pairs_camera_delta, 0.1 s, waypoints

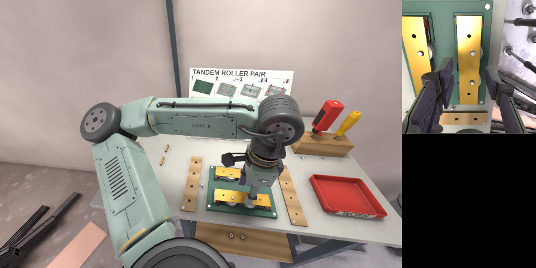R 132 157 423, 0 74 67, -12 67 -73, 44. Base. Head -18 43. Camera 486, 0 -74 -68

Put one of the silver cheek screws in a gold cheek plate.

position x=+0 y=-3 z=-2 rotation rx=+0.5 ry=+0.0 rz=+0.1 | base forward=+0 left=+0 turn_left=+0.0 | head pan=+0.2 tilt=+0.0
